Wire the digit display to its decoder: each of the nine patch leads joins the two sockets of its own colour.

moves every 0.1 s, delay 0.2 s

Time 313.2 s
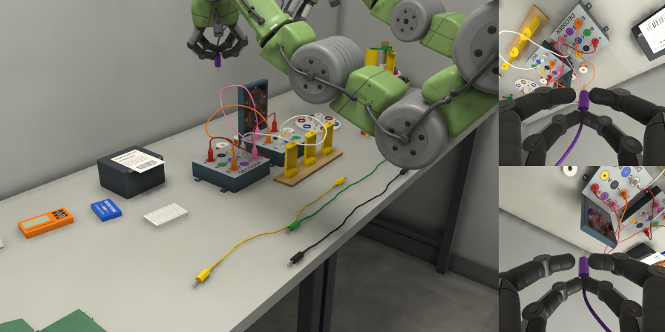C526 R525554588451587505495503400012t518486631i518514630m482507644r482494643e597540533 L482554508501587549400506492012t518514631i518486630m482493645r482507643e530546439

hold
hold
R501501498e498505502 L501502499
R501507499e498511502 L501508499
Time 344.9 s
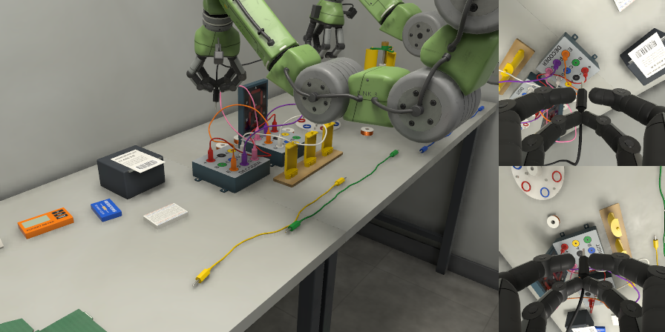C526 R546571573484599502550510414012t518486631i518514630m482507644r482494644e601546520 L480572504493595532400495494012t518514631i518486630m482494643r482505644e533555440

L501499499
hold
hold
hold
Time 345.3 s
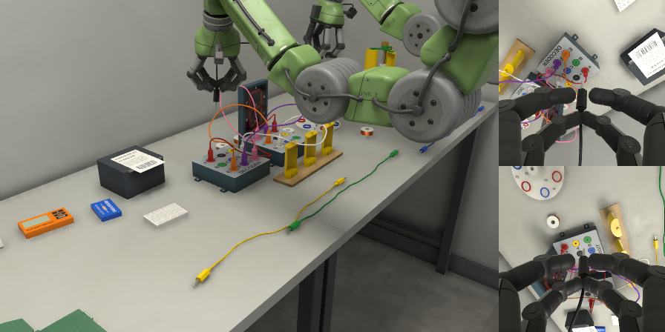C526 R546571572484599502550510414012t518486631i518514630m482507644r482494644e601546520 L481572504493595532400495494012t518514631i518486630m482494643r482505644e533555441

hold
hold
hold
hold
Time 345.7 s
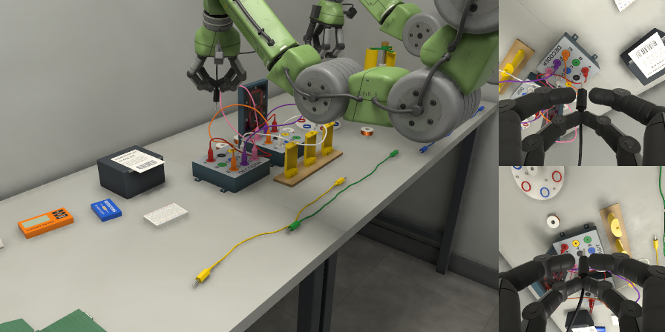C526 R546571573484599502550510414012t518486631i518514630m482507644r482494644e601546520 L481572504493595532400495494012t518514631i518486630m482494643r482505644e533555441

hold
hold
hold
R501500499 L501501499
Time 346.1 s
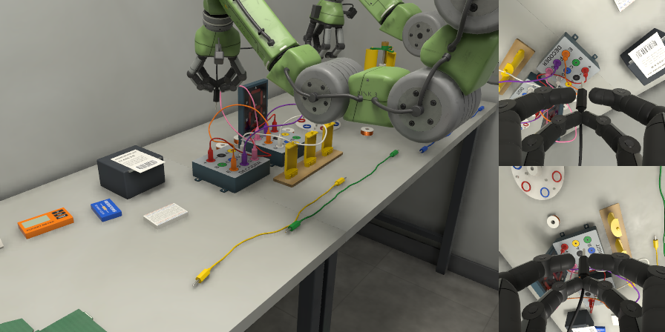C526 R546571572484599502550510414012t518486631i518514630m482507644r482494644e601546520 L481572504493595532400495494012t518514631i518486630m482494643r482505644e533555441

R501506499e499506500 L501506499e499507501
R501514499e499514500 L501514499e499514501
R501521499e499521501 L500521499e499520500
R500524499e499525501 L500524499e499523500
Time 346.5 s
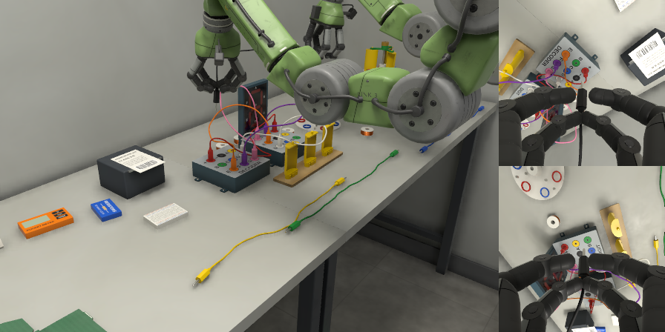C526 R546572572484599502550510414012t518486631i518514630m482507644r482494644e601547519 L481573504493595532400495494012t518514631i518486630m482494643r482505644e533556441

R500523499e499524501 L501523499e499523501
R501520499e499522501 L501521499e499522501
R501520499e499522501 L501521499e499522501
R501521499e499522501 L501520499e499522501
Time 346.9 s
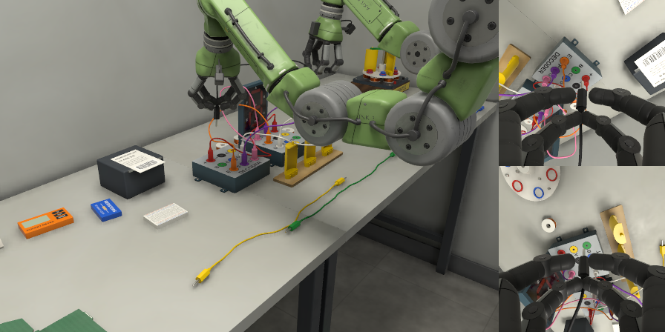C526 R546584573484599502550510414012t518486631i518514630m482507644r482494644e601559519 L480585504493595532400495494012t518514631i518486630m482494643r482505644e533568440

R501520499e499521501 L501520499e499521501
R501516499e499518501 L501516499e499518501
R501510499e498513502 L501510499e498513502
Re498506501
